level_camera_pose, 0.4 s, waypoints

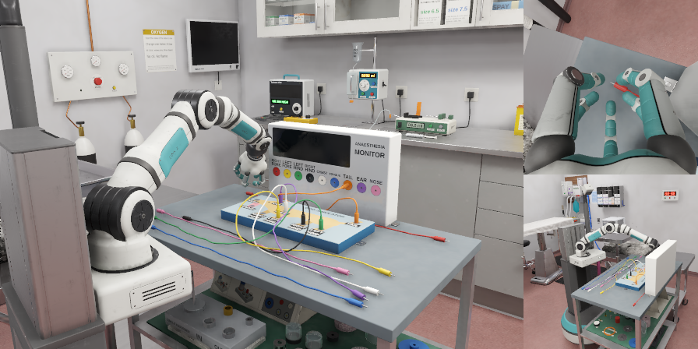R -56 462 1704, -16 74 66, 17 68 -71, 40, tips 0 -28 146, 26 -8 147, 16 23 147, -17 23 147, -27 -9 146. Base. Camera 537, -1 26 97, 100 2 0
R486615676484574566517568429040t500500500i500500500m500500500r500500500l500500500 B500500500

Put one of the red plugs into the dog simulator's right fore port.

R484625683484573566516568429040i499501500m500499500r500499500
